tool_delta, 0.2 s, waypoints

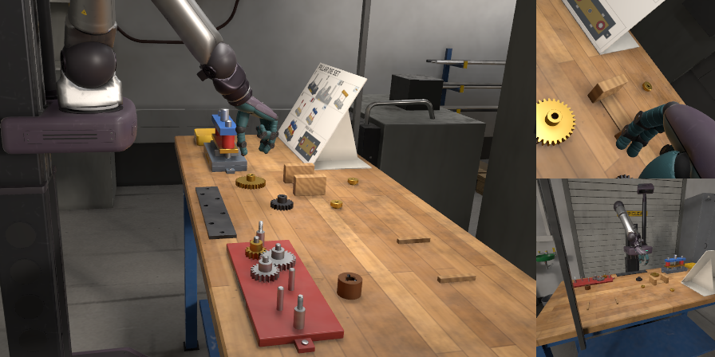R -20 319 1207, 0 100 -1, 79 1 62, 42, tips 15 18 124, 24 75 125, 7 75 125, -10 41 66, -21 39 60. Base. Camera 447, 1 31 95, 100 -4 0

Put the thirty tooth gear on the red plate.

R559540510499500494501t500500500i500500500m500500500r500500499l500500500 B500500500
